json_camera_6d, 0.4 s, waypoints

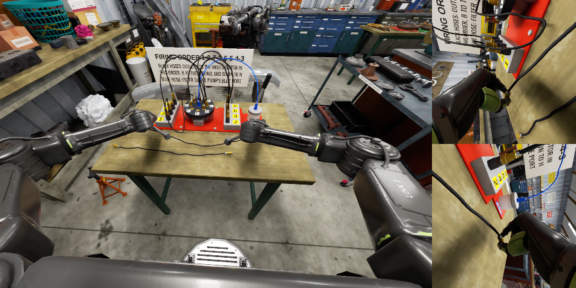R 211 -32 689, 57 46 68, -2 -82 57, 2, tips 13 35 124, 17 58 126, 6 46 62, -10 43 56, -22 42 51. L -345 -77 707, -60 38 70, -20 78 -60, 2, tips 15 -35 124, 17 -58 126, 6 -45 62, -10 -43 56, -22 -42 51. Base. Head 3 49. Camera 571, 0 -65 -76
{"right": {"position": [0.211, -0.032, 0.689], "rotation": [-0.823, 0.338, 0.456, -0.022, -0.822, 0.569], "gripper": 0.002, "thumb": [0.013, 0.035, 0.124], "index": [0.017, 0.058, 0.126], "middle": [0.006, 0.046, 0.062], "ring": [-0.010, 0.043, 0.056], "little": [-0.022, 0.042, 0.051]}, "left": {"position": [-0.345, -0.077, 0.707], "rotation": [0.772, 0.500, 0.391, -0.199, 0.776, -0.599], "gripper": 0.002, "thumb": [0.015, -0.035, 0.124], "index": [0.017, -0.058, 0.126], "middle": [0.006, -0.045, 0.062], "ring": [-0.010, -0.043, 0.056], "little": [-0.022, -0.042, 0.051]}, "base": [0.000, 0.000, 0.000], "head": [0.056, 0.861]}

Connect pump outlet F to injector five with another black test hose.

{"right": {"position": [0.213, -0.045, 0.677], "rotation": [-0.874, 0.115, 0.473, 0.225, -0.766, 0.602], "gripper": 0.000, "thumb": [0.017, 0.049, 0.119], "index": [0.019, 0.043, 0.121], "middle": [0.006, 0.045, 0.063], "ring": [-0.010, 0.043, 0.056], "little": [-0.022, 0.042, 0.050]}, "left": {"position": [-0.343, -0.092, 0.689], "rotation": [0.851, 0.315, 0.421, 0.045, 0.753, -0.656], "gripper": 0.000, "thumb": [0.017, -0.049, 0.120], "index": [0.019, -0.043, 0.121], "middle": [0.006, -0.045, 0.062], "ring": [-0.010, -0.043, 0.055], "little": [-0.021, -0.042, 0.051]}, "base": [0.000, 0.000, 0.000], "head": [0.053, 0.861]}
